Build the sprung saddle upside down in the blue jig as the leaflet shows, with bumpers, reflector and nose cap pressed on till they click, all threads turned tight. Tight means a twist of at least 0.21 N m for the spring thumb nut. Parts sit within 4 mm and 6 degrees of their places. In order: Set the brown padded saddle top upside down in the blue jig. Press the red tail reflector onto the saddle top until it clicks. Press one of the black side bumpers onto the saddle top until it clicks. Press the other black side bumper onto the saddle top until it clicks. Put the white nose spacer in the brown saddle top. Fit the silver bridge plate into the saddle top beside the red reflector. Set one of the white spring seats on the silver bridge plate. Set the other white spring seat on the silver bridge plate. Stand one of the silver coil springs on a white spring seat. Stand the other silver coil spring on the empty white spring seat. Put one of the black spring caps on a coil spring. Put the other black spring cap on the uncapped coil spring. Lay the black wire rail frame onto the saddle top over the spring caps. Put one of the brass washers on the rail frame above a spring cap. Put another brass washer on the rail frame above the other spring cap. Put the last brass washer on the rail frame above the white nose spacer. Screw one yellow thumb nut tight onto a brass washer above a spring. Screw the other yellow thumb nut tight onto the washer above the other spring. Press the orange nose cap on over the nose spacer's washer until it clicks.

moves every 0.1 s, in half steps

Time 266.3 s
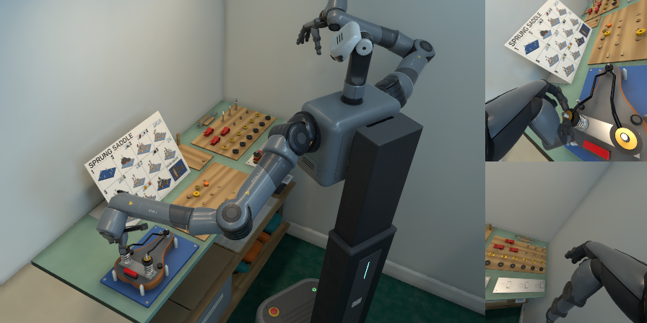C538 R573698695500600500447500585096t517487622i529606623m506607625r482607621e669685651 L410793504504600493532492406007t517472608i525441609m506456564r487458557e499727474

Lt499503500i500498500
Lt500503500i500497500
Lt500504500i501493500m500501504r500501503
Lt501501500m500500506r500501505
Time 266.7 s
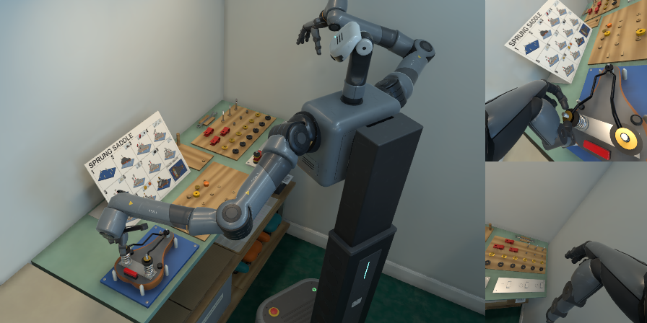C538 R573698695500600500447500585096t517487622i529606623m506607625r482607621e669685651 L410793504504600493532492406013t517476608i526436609m506456566r487458558e499727474

Lm500500506r500501505
Lt500498500m500500506r500501506
Lm500500505r500501505
hold
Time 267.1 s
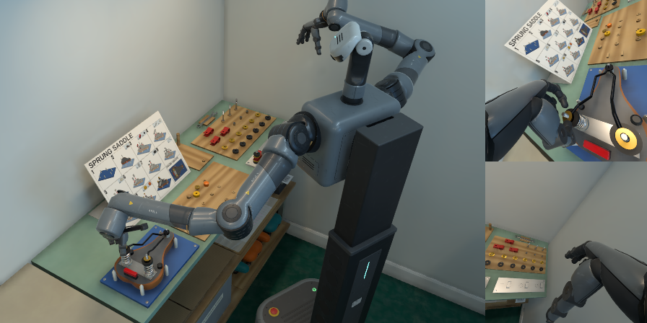C538 R573698695500600500447500585096t517487622i529606623m506607625r482607621e669685651 L410793504504600492532492406013t517474608i526433609m506456573r487460565e499727474

Lm500500502r500500502
hold
hold
L502478502t500504500i500496500
L505460505
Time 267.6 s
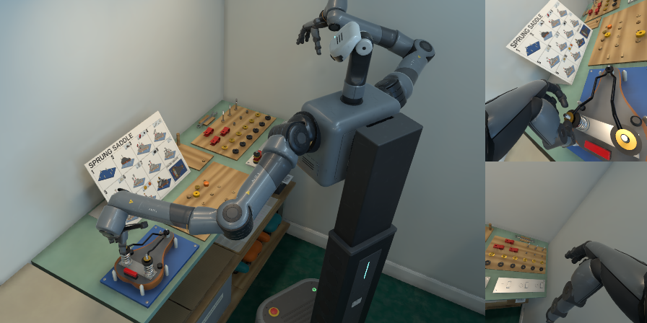C538 R573698695500600500447500585096t517487622i529606623m506607625r482607621e669685651 L410789505504600493532492406015t517476608i526431609m506456575r487460566e499727473

L514460526500496500500
L525472551502492500500
L534494572502490500500e524498485
L540514585502488500500e522502487
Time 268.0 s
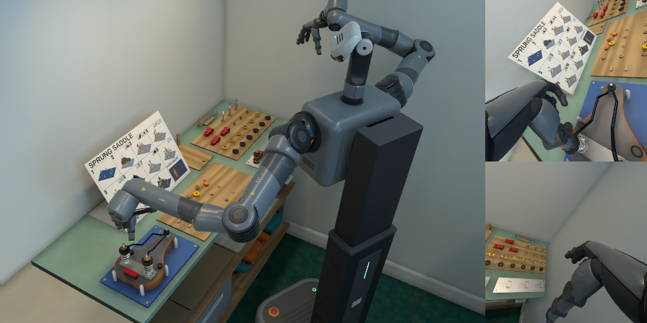C538 R574698695500600500447500585096t517487622i529606623m506607625r482607621e669685651 L416786517505600493538492408018t517478608i526429609m506456575r487460566e503725470

L541524589502486502500
L543526589502486502500
L543524591502486502500
L543524591504486501500
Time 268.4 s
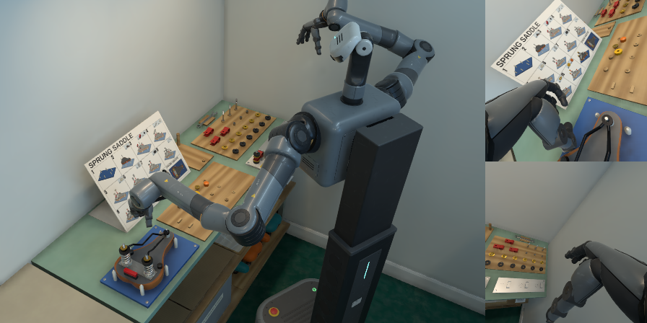C538 R573698695500600500447500585096t517487622i529606623m506607625r482607621e669685651 L426791537504600495548493413019t517478608i526429609m506456575r487460566e506728469

L543524591504486501500
L543524589502486502500
L543526589502486502500
L543526589502486502500
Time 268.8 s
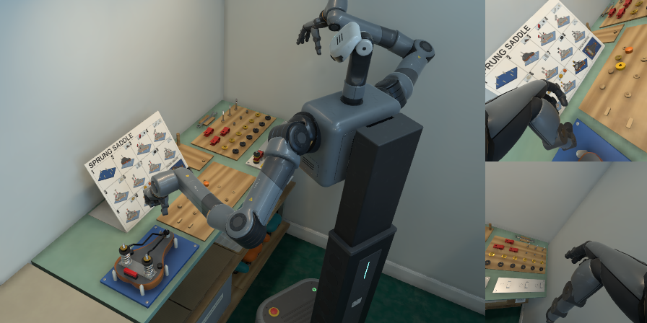C538 R573698695500600500447500585096t517487622i529606623m506607625r482607621e669685651 L435797557504600497557495418019t517478608i526429609m506456575r487460566e507735473

L545524591502486502500
L543524589502486502500
L543524591502488502500
L543524591502488502500
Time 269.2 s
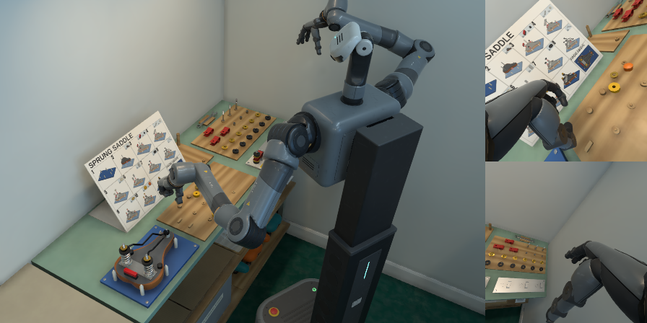C538 R573698695500600500447500585096t517487622i529606623m506607625r482607621e669685651 L444802577503600499565497424019t517478608i526429609m506456575r487460566e508747483

L543524589502486502500
L543526589500486502500
L543524589500486502500
L540524585502486502500
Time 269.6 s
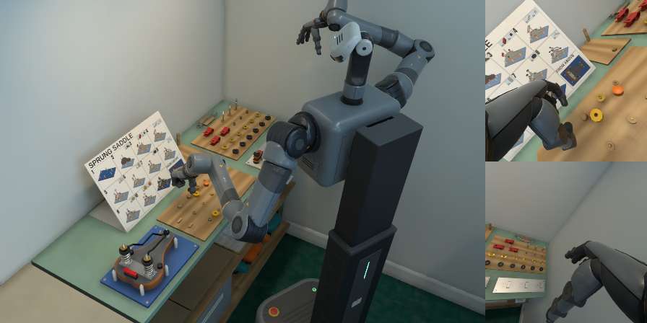C538 R573698695500600500447500585096t517487622i529606623m506607625r482607621e669685651 L454807596502600500573498432019t517478608i526429609m506456575r487460566e510759498

L537522576502488502500
L531522562502490502500
L520524540
L509524519
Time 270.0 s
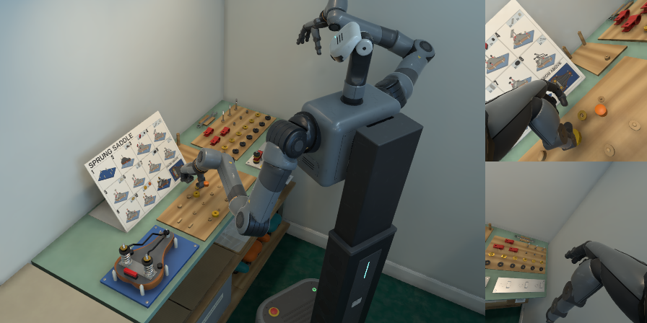C538 R574698695500600500447500585096t517487622i529606623m506607625r482607621e669685651 L459812608501600501577499436019t517478608i526429609m506456575r487460566e514765509

L503518508
L502510502500500500500
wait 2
L500500500
hold
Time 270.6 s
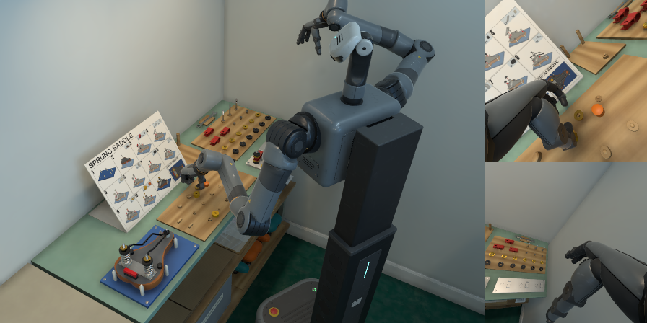C538 R574698695500600500447500585096t517487622i529606623m506607625r482607621e669685651 L459814609501600501577499437019t517478608i526429609m506456575r487460566e514766511

hold
L507510507
L512520514500498500500
L510522515
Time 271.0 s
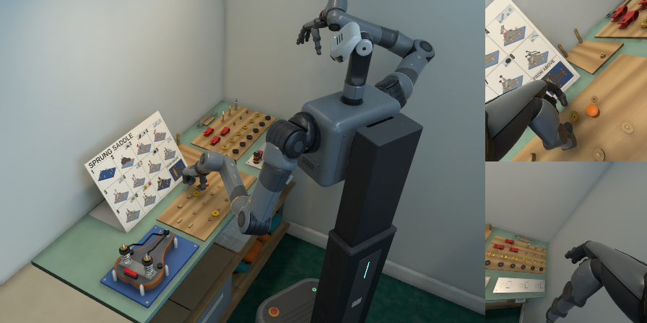C538 R573698695500600500447500585096t517487622i529606623m506607625r482607621e669685651 L461817611501600501578499437019t517478608i526429609m506456575r487460566e515766512

L507518509
L505516503
L500516500
hold
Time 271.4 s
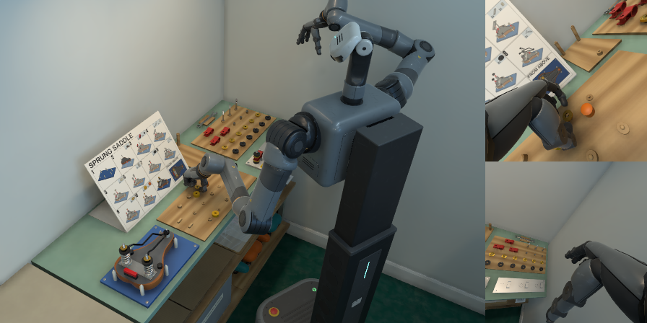C538 R573698695500600500447500585096t517487622i529606623m506607625r482607621e669685651 L462821611501600501578499437019t517478608i526429609m506456575r487460566e516767513

L500502500
L500500500
Lt500495500i499505500
hold
Li499505500
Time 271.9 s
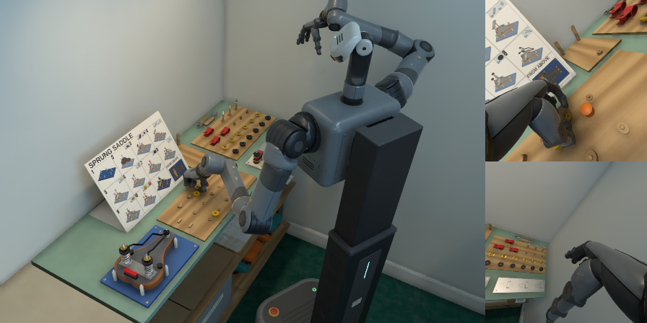C538 R574698695500600500447500585096t517487622i529606623m506607625r482607621e669685651 L462821611501600501578499437013t517474608i526433609m506456575r487460566e516767514

Li499505500
Li499505500
Lt500499500i499505500
Lt500497500i499505500
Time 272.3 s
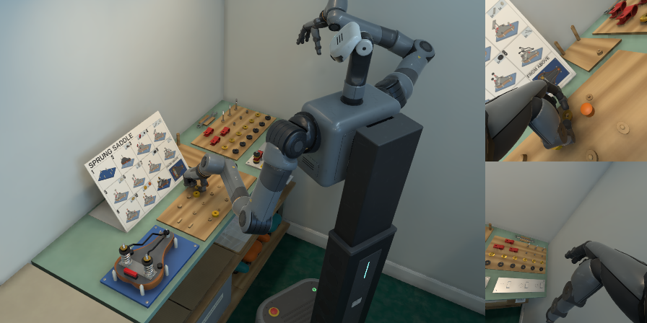C538 R574698695500600500447500585096t517487622i529606623m506607625r482607621e669685651 L462821611501600501578499437008t517472608i525439609m506456575r487460566e516767513

Lt500496500i499505500
Lt500498499i500501499
Li500502498
Lt501497498i500504497m500500498r500500498
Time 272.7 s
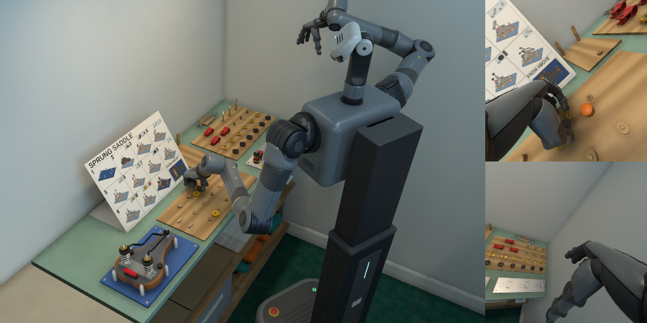C538 R574698695500600500447500585096t517487622i529606623m506607625r482607621e669685651 L462821611501600501578499437006t517471608i525441609m506456575r487460566e516767514

Lm500500497r500500497
Lt501496499
Lm500500497r500500497
Lm500500497r500500497
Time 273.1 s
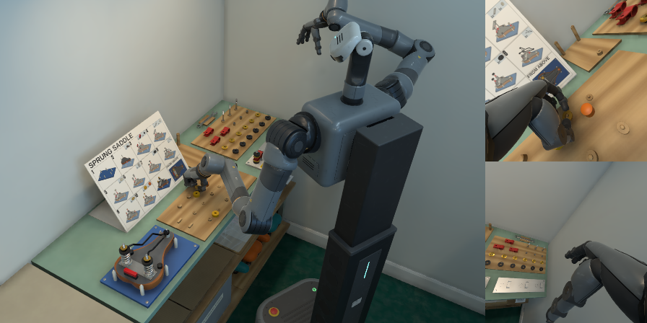C538 R574698695500600500447500585096t517487622i529606623m506607625r482607621e669685651 L462821611501600501578499437006t517471608i525441608m506456571r487460563e516767513

Lm500500497
hold
L500496500
L500488500
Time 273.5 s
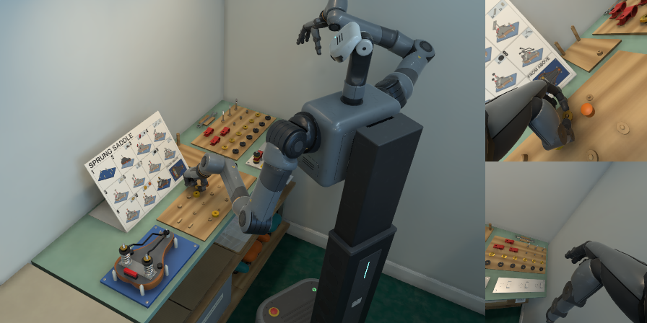C538 R573698695500600500447500585096t517487622i529606623m506607625r482607621e669685651 L462820611502600501578499437006t517471608i525441608m506456569r487460561e516767513

L500480500t501495498i500505499m500500499r500499499
L500476498
L496474486t501493497i499506498m500500498r500499498
L490472469
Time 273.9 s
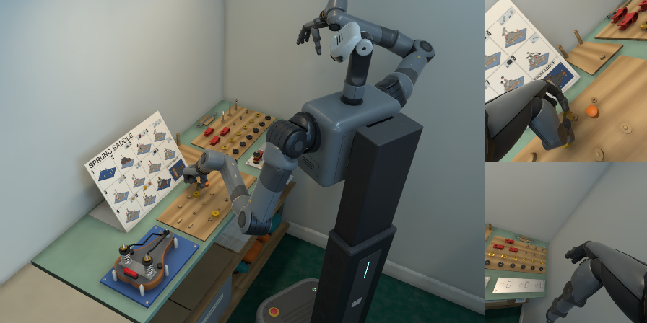C538 R574698695500600500447500585096t517487622i529606623m506607625r482607621e669685651 L461815609501600501578499437006t517471608i525442609m506456567r487459560e516766512

L485474448498500498500m500500497r500499498
L480478428
L476480412498500498500
L473478405497500496500m500499498r500499498
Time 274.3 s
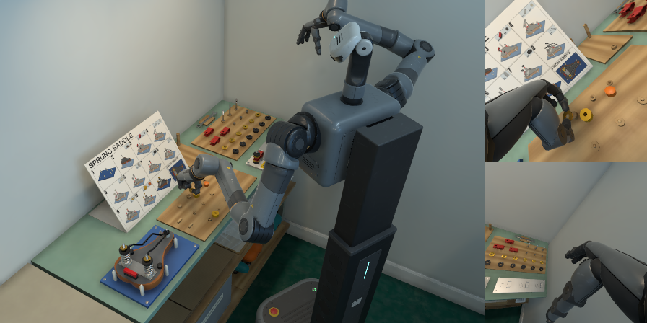C538 R573698695500600500447500585096t517487622i529606623m506607625r482607621e669685651 L456810593503600499578498437005t517471608i525442609m506456565r487458558e516762500

L472476401497500496500
L472476403497500496500
L472478403495500497500
L472478403e505448435
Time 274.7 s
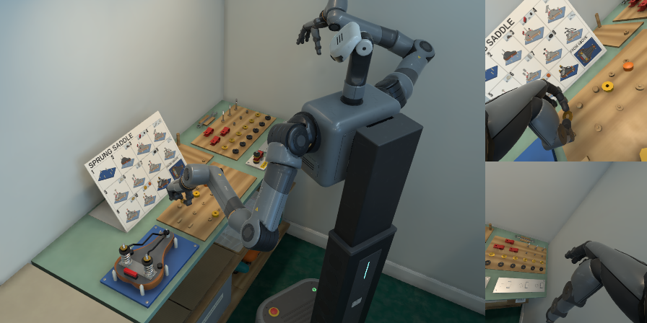C538 R573698695500600500447500585096t517487622i529606623m506607625r482607621e669685651 L450805571505600497578494437006t517471608i525442609m506455563r486457556e518754485

L472478403498500498500e508444438
L472478401497500496500e510446444
L472478403497500496500
L473478405495500497500
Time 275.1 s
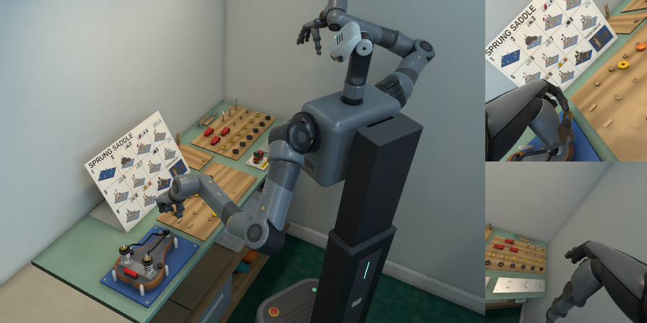C538 R574698695500600500447500585096t517487622i529606623m506607625r482607621e669685651 L444800549507600496577492437006t516471608i525442609m506455563r486457556e520742472

L474482413
L478488426498500498500
L485500448498500498500
L492516475
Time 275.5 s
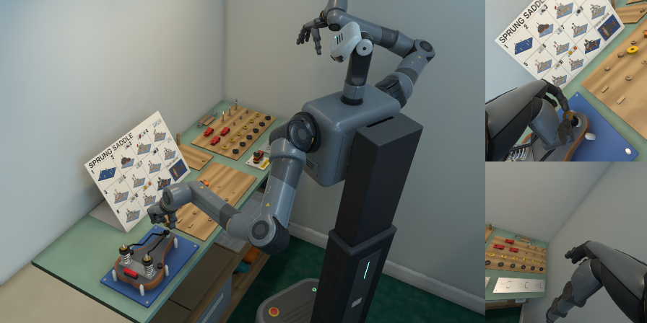C538 R574698695500600500447500585096t517487622i529606623m506607625r482607621e669685651 L440799536508599494577490437006t516471608i525442609m506455563r486457556e522734466

L497520492
L500514498
L500506500
hold
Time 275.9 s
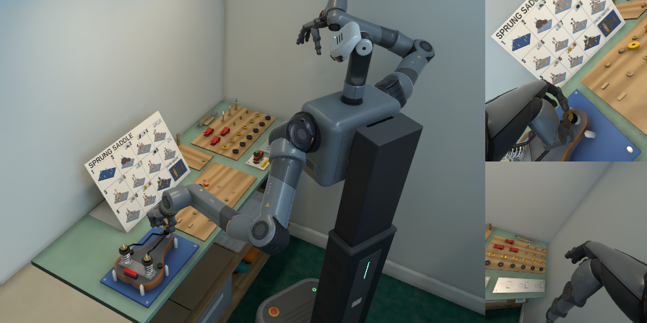C538 R573698695500600500447500585096t517487622i529606623m506607625r482607621e669685651 L440801535508599494577490437006t516471608i525442609m506455563r486457556e522734466

hold
hold
L498506500498500498500
L498510502496500499500
L498508502498500498500
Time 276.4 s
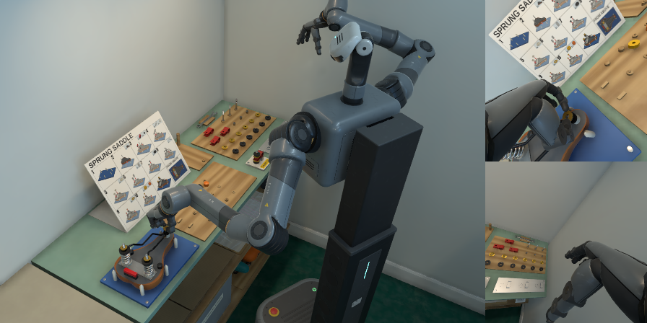C538 R574698695500600500447500585096t517487622i529606623m506607625r482607621e669685651 L440803535509599492577488437006t516471608i525442609m506455563r486457556e521735467

L500506500
hold
L502504500
L500502500
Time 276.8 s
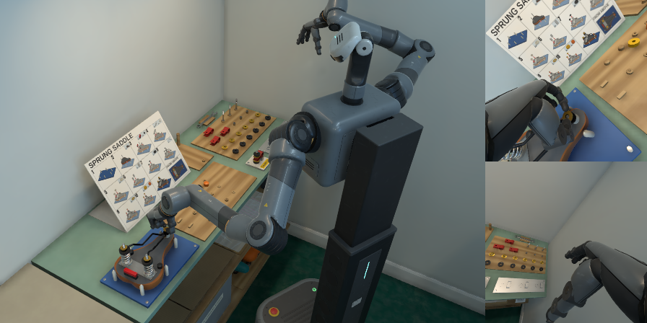C538 R574698695500600500447500585096t517487622i529606623m506607625r482607621e669685651 L440804535509599492577488437006t516471608i525442609m506455563r486457556e521735467

hold
hold
hold
L500506500
L500512500t502494497i500504498
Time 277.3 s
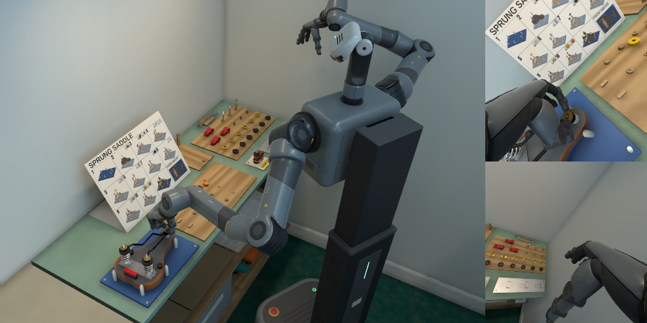C538 R574698695500600500447500585096t517487622i529606623m506607625r482607621e669685651 L440805535510599492577488437006t516471608i525442609m506455563r486457556e521735467

L500510500t501498499i500502499
Lt500501500i500499500
Lt500502500
Lt499503500i500498500
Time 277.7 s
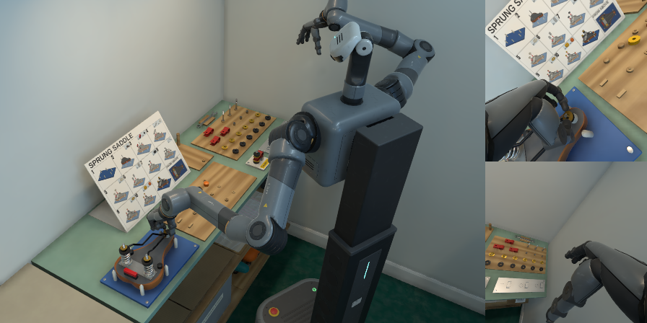C538 R573698695500600500447500585096t517487622i529606623m506607625r482607621e669685651 L440805535510599492577488437008t517473608i525441609m506455563r486457556e521736468

Lt500504500i501494500m500500502r500501502
Li501493500m500500506r500501505
Lt501500499m500502507r500501505
Lm500501508r500501505
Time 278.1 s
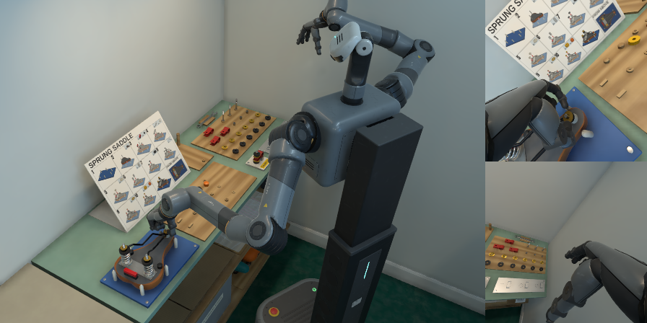C538 R573698695500600500447500585096t517487622i529606623m506607625r482607621e669685651 L440805535510599492577488437013t517475608i526434609m506456569r487458561e521736468

Lr500501505
Lt500499500m500499504r500501504
Lr500501503
Lr500501502
L500496500t500503500i500497500m500500501
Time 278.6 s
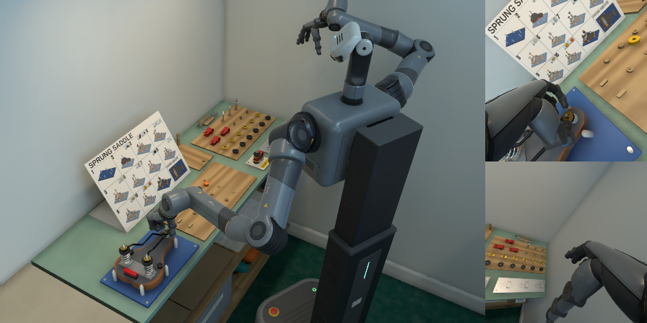C538 R573698695500600500447500585096t517487622i529606623m506607625r482607621e669685651 L440805535509599492577488437013t517474608i526434609m506456574r487460566e521736468

L503482506t500508501i501492500r500500501
L506470515500498500500
L514482541500494502500t500505500
L523500565503490504500
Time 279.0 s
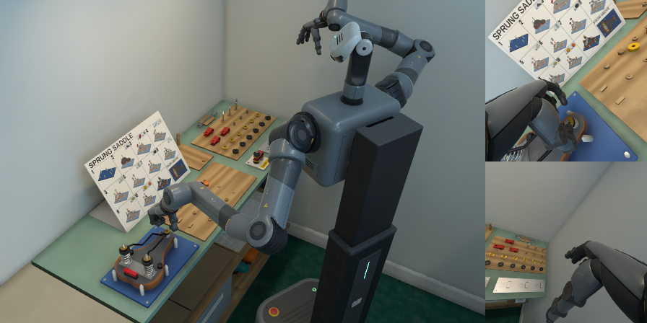C538 R573698695500600500447500585096t517487622i529606623m506607625r482607621e669685651 L441801539509599492578488439024t517482608i526426609m506456575r487460567e521737468

L530512585503486504500
L531518595503484504500
L532518599505484503500
L534518598505486503500
